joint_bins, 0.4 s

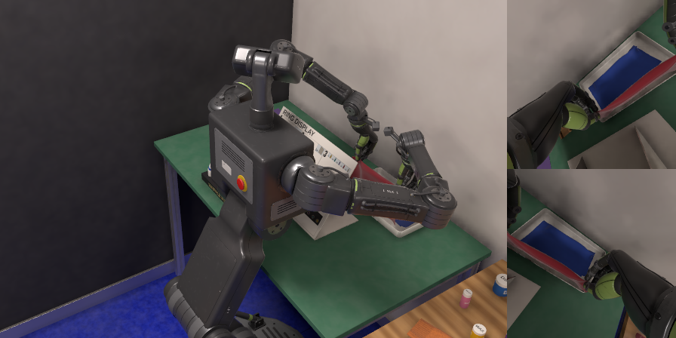R joints 78 38 -82 99 -114 78 -118, 503 -114 174, -31 9 -95, 95 4 -30, 0, tips 17 39 124, 22 53 124, 4 50 121, -12 55 122, -27 57 109. L joints 105 26 -118 96 82 -60 69, 505 92 174, -31 4 -95, -95 6 31, 0, tips 18 -39 125, 21 -53 124, 4 -50 122, -13 -55 122, -28 -57 109. Torso joints 479. Base. Camera -722 -1112 1347, 44 68 -59, 84 -54 1

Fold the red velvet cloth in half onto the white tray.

128 127 128 127 128 128 127 1 128 128 128 128 128 128 128 128 128 128 128 128 128 128 128 128 128 128 127 128 128 127 0 128 128 128 128 128 128 128 128 128 128 128 128 128 128 128 128 128 128 128
